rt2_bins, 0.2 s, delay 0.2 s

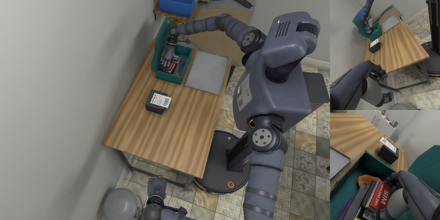R 473 -441 62, 2 6 -100, 32 95 6, 71, tips 15 2 124, 21 88 125, 4 89 125, -12 82 122, -27 84 109. L 427 383 215, 1 0 -100, -3 100 0, 38, tips 15 -20 125, 21 -73 125, 4 -73 126, -13 -73 121, -28 -76 109. Base. Camera 386 500 1217, 6 -46 -89, -99 -11 -1

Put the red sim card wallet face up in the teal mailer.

0 128 128 128 128 128 128 62 128 122 128 128 133 128 128 131 128 128 129 128 128 130 128 128 128 128 128 128 128 153 128 128 128 128 128 128 128 128 128 128 128 128 128 128 128 128 128 128
